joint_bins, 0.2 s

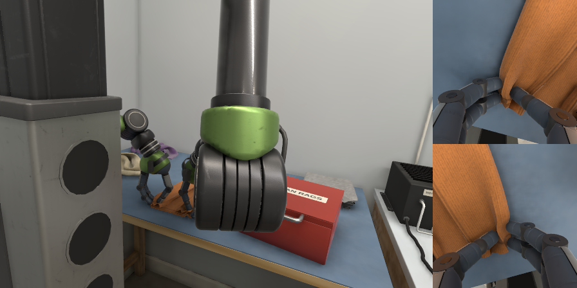R joints -25 -27 119 32 -66 125, 286 -63 20, 0 1 -100, -27 -96 -1, 10, tips 0 -17 146, 12 10 147, -12 10 147. L joints -23 -27 119 33 -69 121, 287 72 20, 0 0 -100, 25 -97 0, 10, tips 0 15 146, 12 -12 147, -12 -12 147. Torso joints 678. Base. Camera -326 -361 397, 90 36 -25, 39 -92 7

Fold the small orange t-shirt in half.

128 128 128 128 128 128 11 128 128 129 128 126 127 128 125 127 128 128 128 128 128 128 11 128 131 128 128 130 128 128 131 128 128 128 128 128
